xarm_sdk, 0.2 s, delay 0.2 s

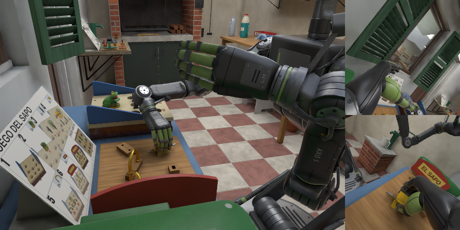R 520 -67 29, -10 27 -96, -33 90 29, 19, tips 15 26 125, 21 64 126, 4 55 126, -12 64 122, -28 61 110. L 492 267 430, 19 -98 -5, -94 -17 -29, 96, tips 15 12 123, 21 -106 124, 4 -106 125, -13 -107 122, -28 -104 102. Base. Camera 660 710 518, -19 -89 -41, -98 21 1
right.set_servo_cartesian([519.6, -66.9, 29.5, 163.1, 0.1, -160.0])
right.set_gripper_position(165)
right.move_thumb(15.4, 25.9, 124.8)
right.move_index(21.3, 63.8, 125.6)
right.move_middle(3.9, 55.3, 126.1)
right.move_ring(-12.4, 63.6, 122.0)
right.move_little(-28.0, 61.1, 109.7)
left.set_servo_cartesian([492.3, 266.8, 429.6, -99.9, -72.7, -159.5])
left.set_gripper_position(850)
left.move_thumb(15.0, 12.0, 123.1)
left.move_index(21.1, -105.6, 124.2)
left.move_middle(4.0, -106.2, 125.3)
left.move_ring(-12.6, -106.9, 121.5)
left.move_little(-28.1, -104.4, 102.2)
base.move(0.0, 0.0, 0.0)

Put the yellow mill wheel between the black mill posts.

right.set_servo_cartesian([519.6, -66.8, 29.4, 163.1, 0.2, -160.0])
right.set_gripper_position(5)
right.move_thumb(16.5, 40.1, 121.4)
right.move_index(20.3, 56.4, 123.3)
right.move_middle(3.9, 52.0, 123.9)
right.move_ring(-12.4, 61.8, 121.0)
right.move_little(-27.9, 55.5, 109.7)
